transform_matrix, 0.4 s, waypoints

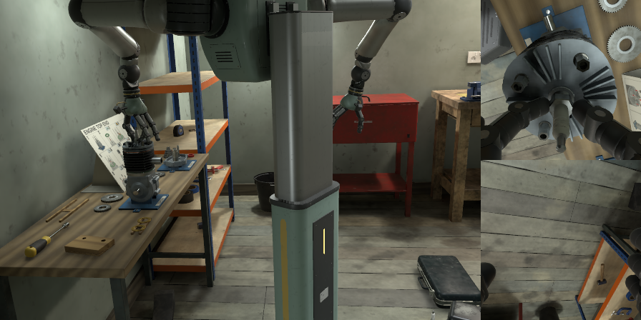R 94 -634 202, 26 5 -96, 62 76 21, 117, tips 0 -68 145, 23 67 147, 0 67 147, -23 67 147. L 554 82 258, 0 -1 -100, 99 17 0, 18, tips 0 19 144, 23 -77 145, 0 -17 147, -23 -77 145. Base. Camera -784 1033 596, 64 -72 -27, -76 -65 -5
right matrix: -0.742 0.616 0.264 0.094 0.649 0.759 0.050 -0.634 -0.170 0.209 -0.963 0.202; gripper: 0.117; thumb: 0.000 -0.068 0.145; index: 0.023 0.067 0.147; middle: 0.000 0.067 0.147; ring: -0.023 0.067 0.147
left matrix: -0.168 0.986 0.000 0.554 0.986 0.168 -0.009 0.082 -0.009 -0.002 -1.000 0.258; gripper: 0.018; thumb: 0.000 0.019 0.144; index: 0.023 -0.077 0.145; middle: 0.000 -0.017 0.147; ring: -0.023 -0.077 0.145
base: 0.000 0.000 0.000

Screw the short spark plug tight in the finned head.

right matrix: -0.742 0.616 0.265 0.094 0.649 0.759 0.050 -0.634 -0.170 0.209 -0.963 0.202; gripper: 0.118; thumb: 0.000 -0.069 0.145; index: 0.023 0.066 0.147; ring: -0.023 0.066 0.147
left matrix: -0.165 0.986 0.000 0.553 0.986 0.165 -0.008 0.082 -0.008 -0.002 -1.000 0.257; gripper: 0.040; thumb: 0.000 0.031 0.144; index: 0.023 -0.095 0.136; middle: 0.000 -0.029 0.146; ring: -0.023 -0.091 0.137
